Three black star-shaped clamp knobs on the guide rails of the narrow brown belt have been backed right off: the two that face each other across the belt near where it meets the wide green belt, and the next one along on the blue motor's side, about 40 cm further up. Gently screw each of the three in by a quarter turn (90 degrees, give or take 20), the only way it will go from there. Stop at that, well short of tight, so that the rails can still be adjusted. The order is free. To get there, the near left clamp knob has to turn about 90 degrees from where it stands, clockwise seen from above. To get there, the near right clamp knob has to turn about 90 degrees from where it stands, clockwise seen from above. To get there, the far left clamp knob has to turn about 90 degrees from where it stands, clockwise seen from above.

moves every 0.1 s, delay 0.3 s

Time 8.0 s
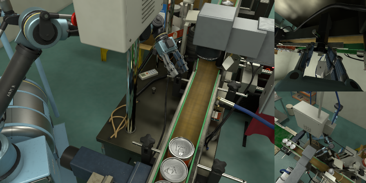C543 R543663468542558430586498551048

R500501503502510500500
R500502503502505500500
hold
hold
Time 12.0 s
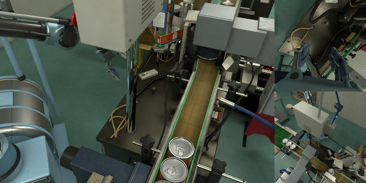C543 R478654454550587505586450511072

R481508450505510503500
R490507449504510503500
R497506448504510503500
R504504447504509503500
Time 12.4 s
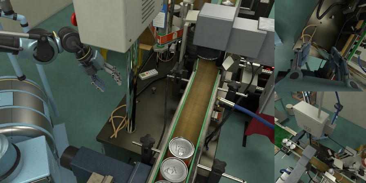C543 R464657431547588510588454491072

R509501447503508503500
R514498447503508503500
R518495448503508503500
R522492451503507503500
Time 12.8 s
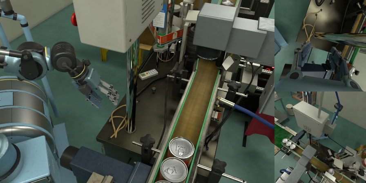C543 R465659408544589511588459476072

R526490453504506504500
R530490455506505506500
R534489457507504507500
R537490462509502508500
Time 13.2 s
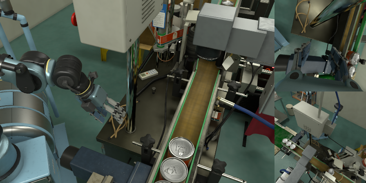C543 R472657389541590512587465466072

R538491469513500509500
R536494477514499508500
R531497484513498507500
R524502491510497506500
